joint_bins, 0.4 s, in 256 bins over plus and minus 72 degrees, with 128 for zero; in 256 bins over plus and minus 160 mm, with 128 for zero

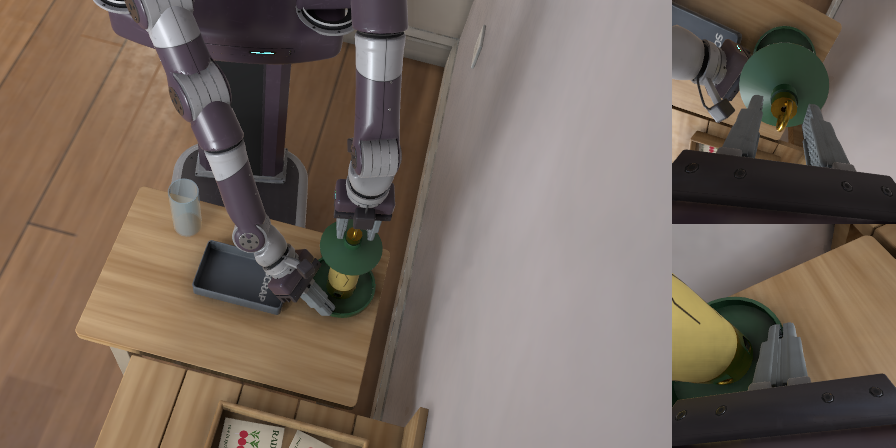R joints -35 89 28 30 124 25 35, 518 233 28, 36 68 -63, 88 -47 0, 2. L joints 11 26 32 89 0 33 -9, 459 264 244, 1 0 -100, -4 100 0, 43. Torso joints 775. Base. Camera 1085 134 1338, -50 7 -86, -4 99 11

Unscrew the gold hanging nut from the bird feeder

128 128 128 128 128 128 128 0 128 128 128 128 128 128 37 117 128 128 128 128
